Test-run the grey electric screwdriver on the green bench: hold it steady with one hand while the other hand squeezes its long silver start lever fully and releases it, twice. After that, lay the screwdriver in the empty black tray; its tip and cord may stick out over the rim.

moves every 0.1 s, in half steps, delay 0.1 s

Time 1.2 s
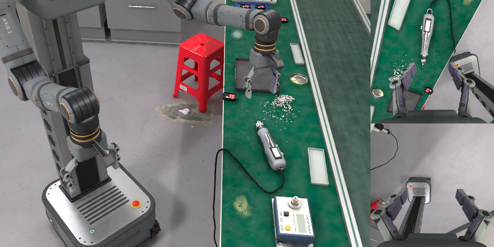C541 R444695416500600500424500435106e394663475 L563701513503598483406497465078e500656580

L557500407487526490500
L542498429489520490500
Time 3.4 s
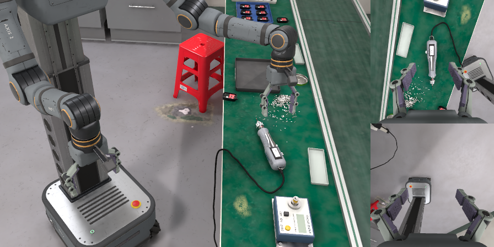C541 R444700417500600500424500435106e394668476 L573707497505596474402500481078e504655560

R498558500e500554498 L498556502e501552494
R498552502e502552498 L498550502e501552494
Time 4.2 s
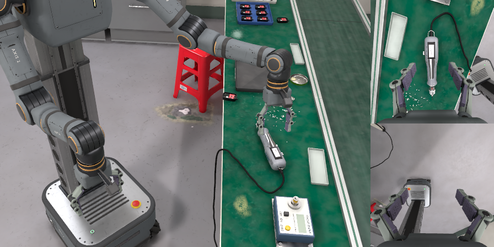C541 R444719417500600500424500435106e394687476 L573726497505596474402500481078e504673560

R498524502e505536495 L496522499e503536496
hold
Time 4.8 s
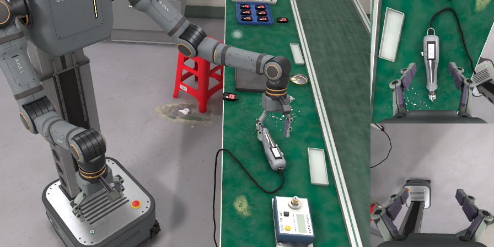C541 R444724417500600500424500435106e394693475 L573731497505596474402500481078e504680560

L498508500
L498518500
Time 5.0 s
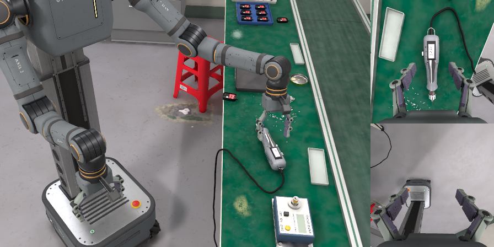C541 R444724417500600500424500435106e394693475 L573731497505596474402500481078e504680560

L498538500
L498552500500502500500
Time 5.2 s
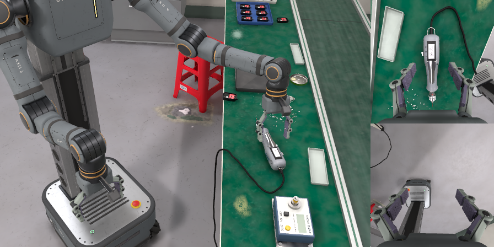C541 R444724417500600500424500435106e394693475 L573734497505596474402500481078e504680559

L498566500
L498566498
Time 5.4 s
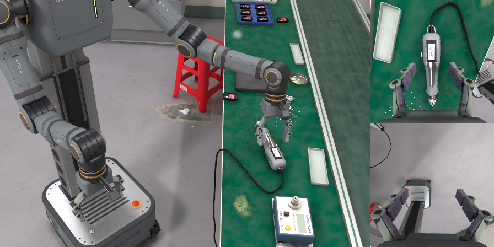C541 R444724417500600500424500435106e394693475 L573738497505596474402500482078e504680559

L500556500
L500538500
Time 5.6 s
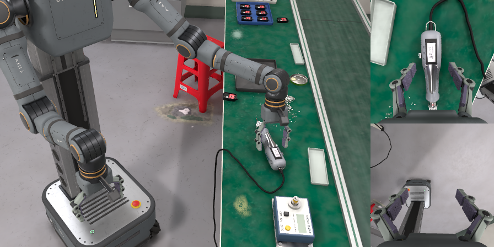C541 R444724417500600500424500435106e394693475 L574744497504596474402499482078e504680557

L498520502
hold
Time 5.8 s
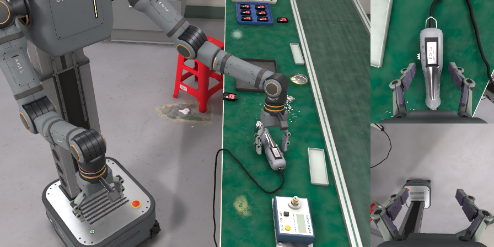C541 R444725417500600500424500435106e394693475 L574748496504596474402500482078e504679556

hold
L498498502500500498460
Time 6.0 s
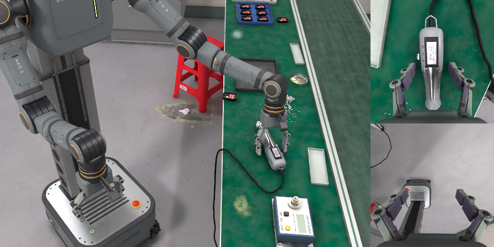C541 R444724417500600500424500435106e394693475 L574748497505596474402500482078e504679556

L498498500500500500460
L498498500500500500460
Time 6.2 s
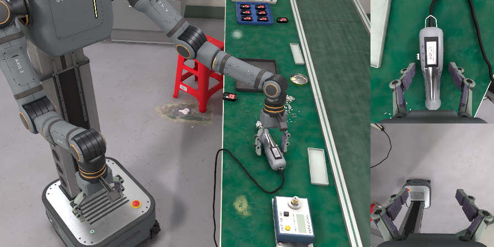C541 R444725417500600500424500435106e394693475 L574748497505596474402500482078e503680556

L496496499500500500460
L496496501500500500463
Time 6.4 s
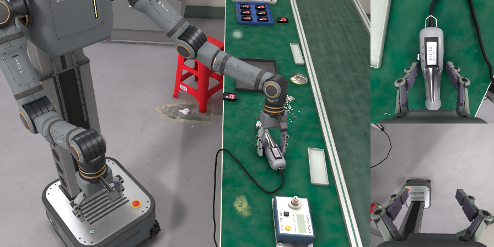C541 R444725417500600500424500435106e394693475 L574748496505596474402500482061e504679556

hold
hold
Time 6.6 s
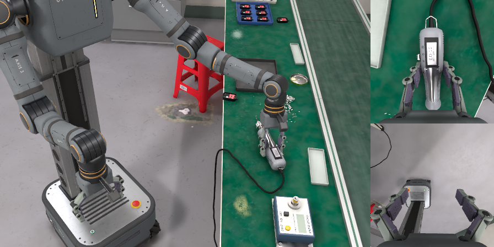C541 R444725417500600500424500435106e394693475 L574748496505596474402500482047e504679556

hold
hold
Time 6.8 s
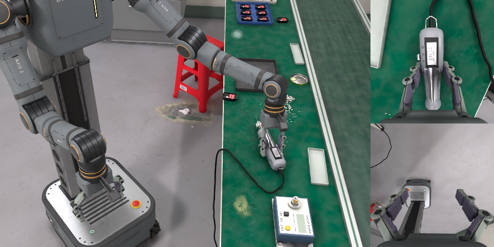C541 R444725417500600500424500435106e394693475 L574748496505596474402500482047e504679556

hold
R508492503503500494468 L498482502
R523482505506498489500 L498466502
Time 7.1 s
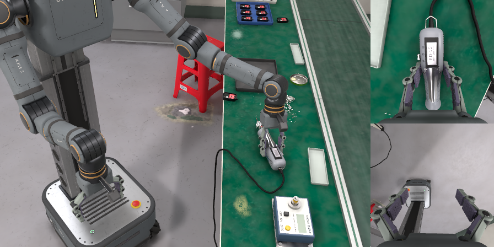C541 R444725417500600500424500435106e394693475 L574748496505596474402500482047e504679556

R547468511511498477500 L498432502
R565454515517496468500 L496404497
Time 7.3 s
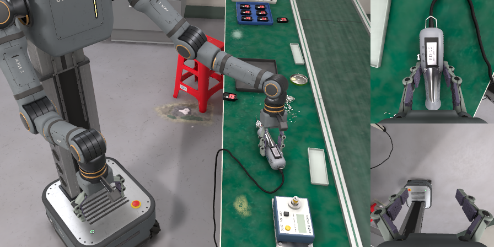C541 R446724417502600501424502435106e394693475 L574747497504596474402500482047e503680556

R580446519522496461500 L484388484498494502500
R586440518524496457500 L469390463495486507500
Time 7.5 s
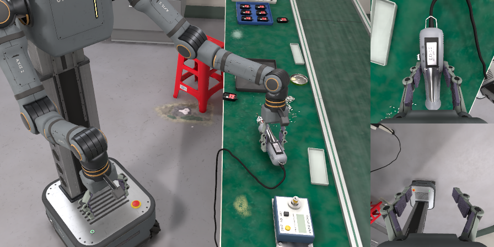C541 R453720418512599507426513435081e396691472 L574738496505596474402500482047e504680559

R590438519524496457500 L451406435490476513500
R592436519524496455500 L436422412487470518500
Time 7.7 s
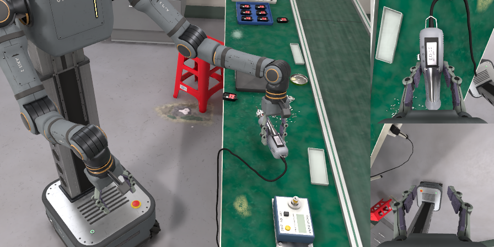C541 R458716420520597512428523435074e397690471 L572732495505596473402499479047e504680558

R592436519524496455500 L427434399485464520500
R592436519524496455500 L422438394483462522500
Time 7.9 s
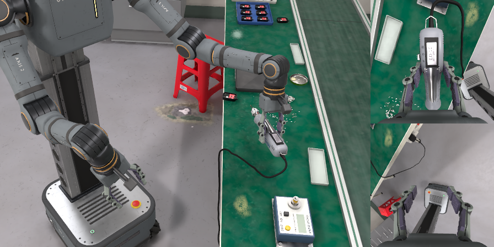C541 R466711421531593519432536436074e398688468 L568725488503596471404494471047e503680556

R590434521524496455500 L422438394483462522500
R590434521524496455500 L422438396483462522500
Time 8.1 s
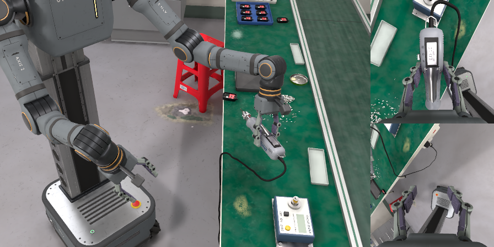C541 R476705423545585527440551439074e401684465 L560720478500594466410485459047e499681549

R590434521524496455500 L424438396483462522500
R590434519522496455500 L422438396483462522500
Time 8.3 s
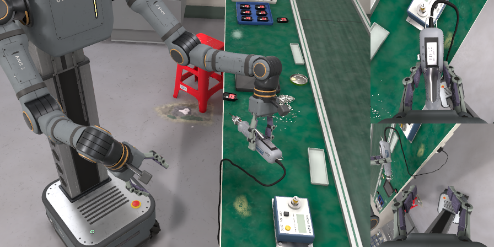C541 R482701424552579532445559441074e402683465 L556716471498593463414480452047e498681547

R588436520522498455500 L424438396483464522500
R584438520522498457500 L424440396483464520500
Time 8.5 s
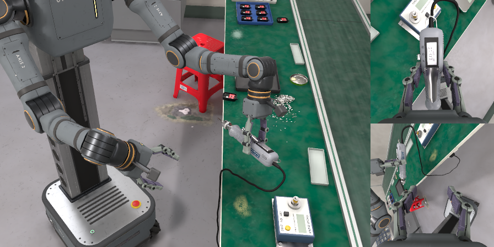C541 R489696426560570538454569445074e404681463 L549712462497591458422472444047e495680542

R568448516519498464500 L423440398483464520500
R549460511514498474500 L423440398483462520500
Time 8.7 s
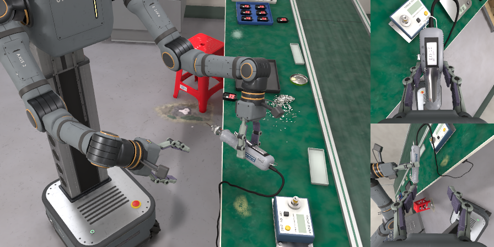C541 R497691427568560542463578449074e406679463 L543707454496589454430465438047e492680537

R527476508 L426442405485464520500
L434446412485468518500
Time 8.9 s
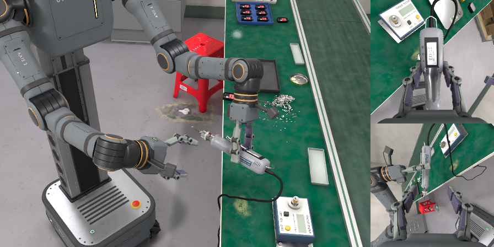C541 R502688428572552546471583453074e408677462 L537703445497586450439458432047e488679533

R501494504501502496500 L447456432488476514500
L460468452490482511500
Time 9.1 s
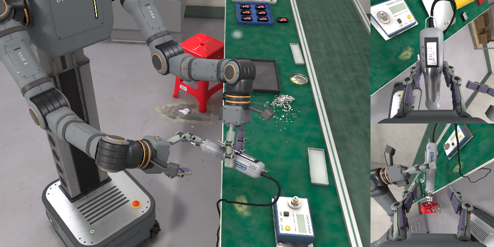C541 R504686428574549547473584454074e409676462 L532698437497584446449453428047e485677528

L477478475
hold
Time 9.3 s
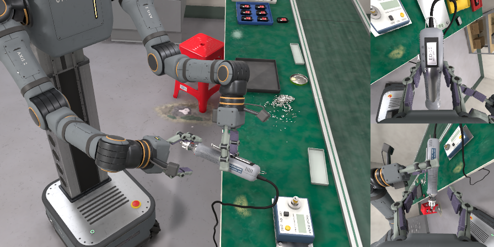C541 R504686428574548546473585454074e408677462 L527695431498582444456448426047e482676525

hold
hold
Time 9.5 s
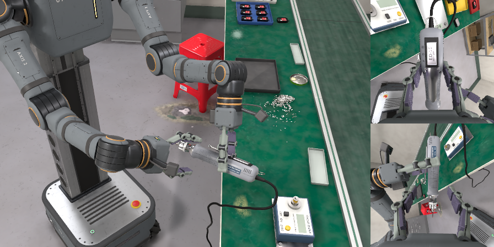C541 R504686428574548546473585454074e408677462 L527695430498582443457448426047e482676524

hold
hold
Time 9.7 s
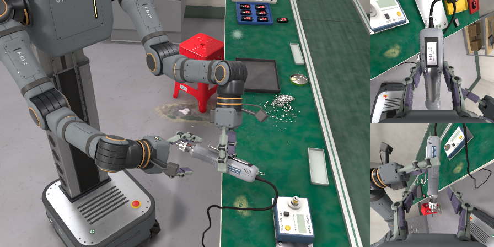C541 R504686428574548546473585454074e408677462 L527695430498582443457448426047e482676524

R495496503
R495496505
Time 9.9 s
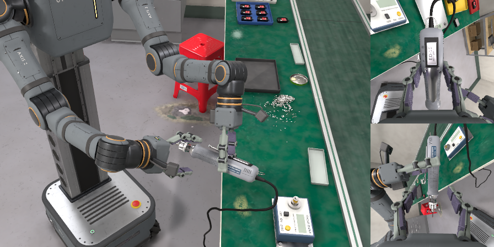C541 R504686428574548546473585454074e408677462 L527695430498582443457448426047e482676524

R495496505
L497494506
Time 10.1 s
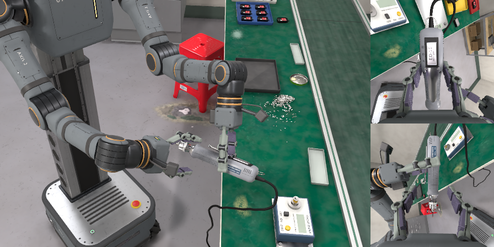C541 R503686429574548546473585454074e408677462 L527695430498582443457448426047e482676524

hold
hold
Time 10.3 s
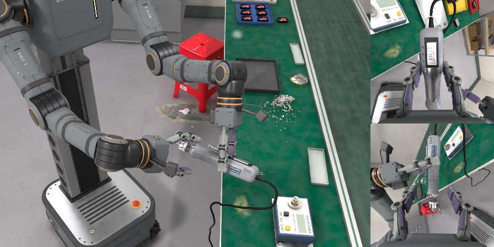C541 R503686429574548546473585454074e408677462 L527695430498582443457448426047e482676524

hold
hold
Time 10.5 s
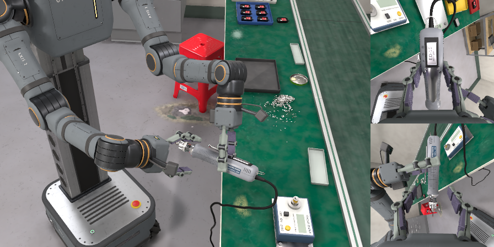C541 R503686429574548546473585454074e408677462 L527695430498582443457448426047e481676524

hold
hold
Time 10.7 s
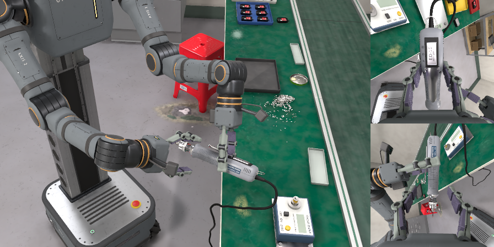C541 R503686429574548546473585454074e408677462 L527695430498582443457448426047e481676524

hold
hold
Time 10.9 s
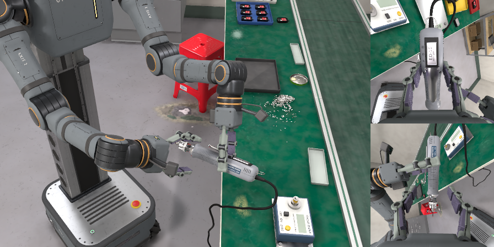C541 R503686429574548546473585454074e408677462 L527695430498582443457448426047e481676524

hold
R503500506
R512506512
R529518522
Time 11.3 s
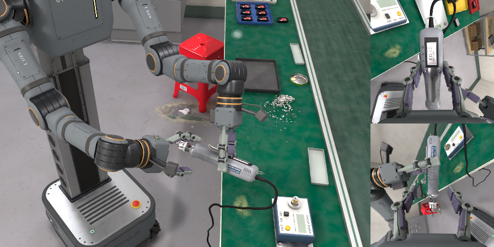C541 R503686429574548546473585454074e408677462 L527695430498582443457448426047e481676524

R544528530
R554534536500500498500
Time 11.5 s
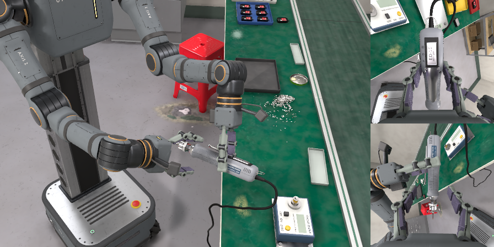C541 R505687430574548546473585454074e409677463 L527695430498582443457448426047e481676524

R553534538
R544528530500500498500
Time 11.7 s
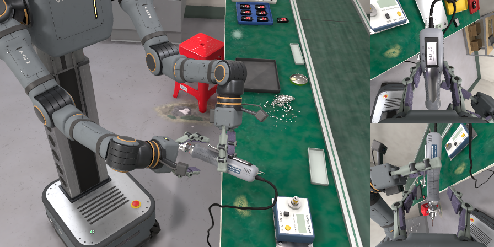C541 R510690433574548546474585454074e412676465 L527695430498582443457448426047e481676524

R529520522
R514510514
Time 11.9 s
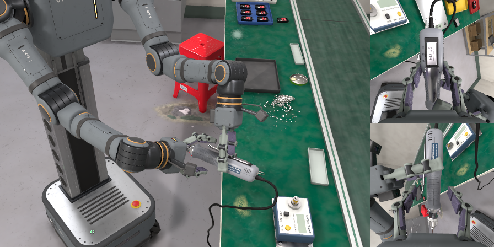C541 R515694436574547547474585454074e415675467 L527695431498582443457448426047e481676524

R503502508500500500500
R499498504
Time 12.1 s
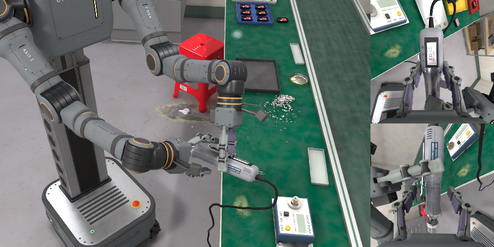C541 R516695437575547547474585454074e415675467 L527695430498582443457448426047e481676524

R498496502500500500460
R498496502500500500460
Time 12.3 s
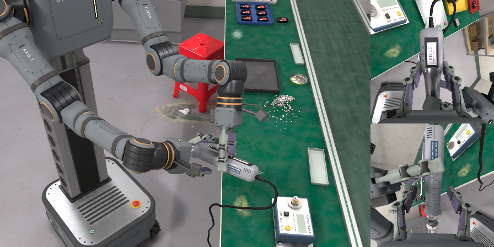C541 R517695437574547547474585454074e415675467 L527695431498582443457448426047e481676524

R495496503500500500460
R495498503500500500460
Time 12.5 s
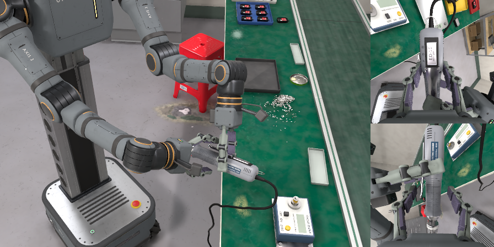C541 R517695437574547547474585454071e415674467 L527695431498582443457448426047e481676524

R495498503500500500464
hold
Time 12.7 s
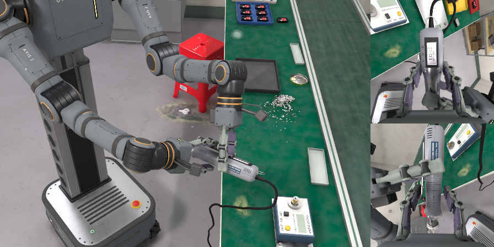C541 R517695437574547547474585455049e415675467 L527695431498582443457448426047e481676524

L498494502
hold
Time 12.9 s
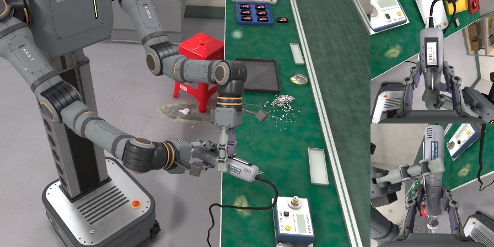C541 R517695437574547547474585455038e415675467 L527695431498582443457448426047e481676524

hold
R497496504
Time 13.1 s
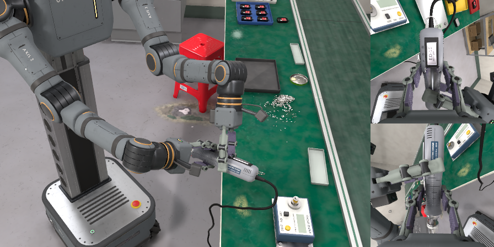C541 R517695437574547547474585455038e415675467 L527695430498582443457448426047e481676524

hold
hold
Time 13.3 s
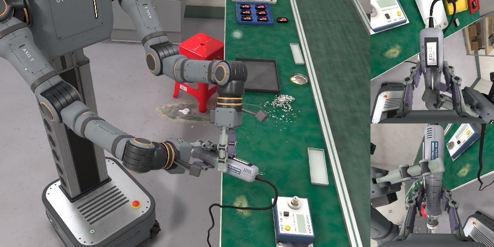C541 R517695437574547547474585455038e415675467 L527695430498582443457448426047e481676524

hold
R497498504500500500524
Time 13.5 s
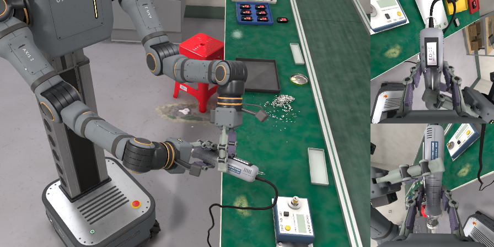C541 R517695437574547547474585455038e415675467 L527695430498582443457448426047e482676524

hold
hold
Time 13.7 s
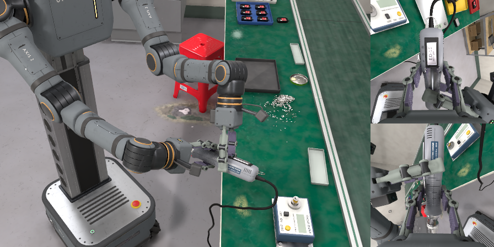C541 R517695437574547547474585455038e415675467 L527695430498582443457448426047e482676524

hold
hold
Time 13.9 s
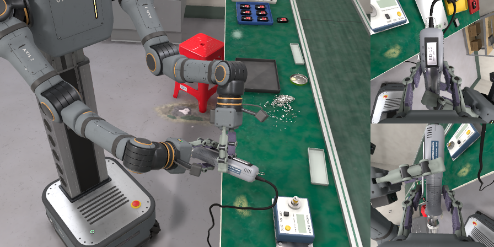C541 R517695437574547547474585455055e415675467 L527695430498582443457448426047e481676524

hold
hold
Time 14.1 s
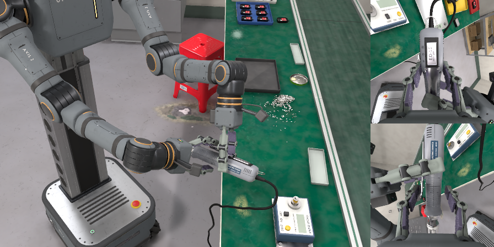C541 R517695437574547547474585455062e415675467 L527695430498582443457448426047e482676524

hold
R496496501498500500464
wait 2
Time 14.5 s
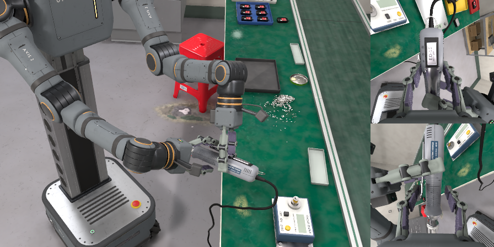C541 R517695437574548547474585454062e415675467 L527695430498582443457448426047e482676524

R497496504
hold
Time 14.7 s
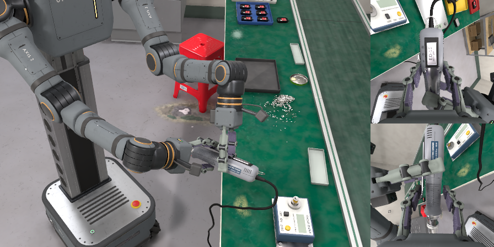C541 R517695437574548547474585454047e415675467 L527695430498582443457448426047e482676524

hold
hold
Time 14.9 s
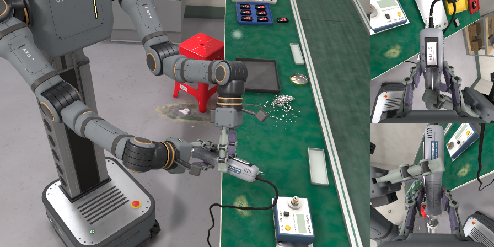C541 R517695437574548547474585454038e415675467 L527695430498582443457448426047e482676524

hold
hold
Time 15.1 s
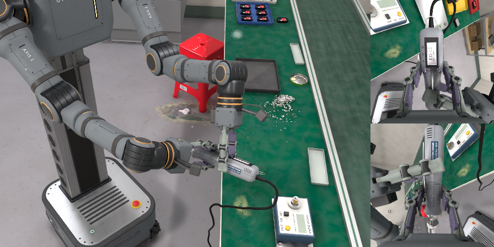C541 R517695437574548547474585454038e415675467 L527695430498582443457448426047e482676524

hold
hold
